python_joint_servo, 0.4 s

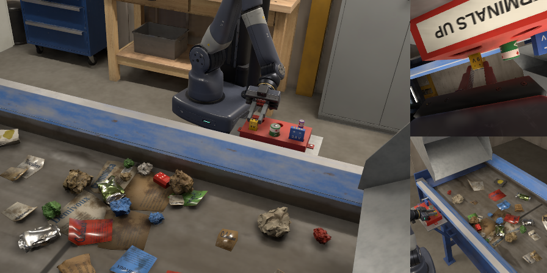R joints -85 29 120 -94 62 147, 290 346 160, 91 22 -36, -23 97 2, 25. Torso joints 505. Camera 1481 904 914, -71 -45 -54, -56 83 5
arm.servo_j([-1.476, 0.498, 2.094, -1.649, 1.083, 2.570])
arm.gripper.move(0.025)
torso.move(0.505)

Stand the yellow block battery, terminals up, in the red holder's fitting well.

arm.servo_j([-1.478, 0.548, 2.101, -1.678, 1.089, 2.635])
arm.gripper.move(0.000)
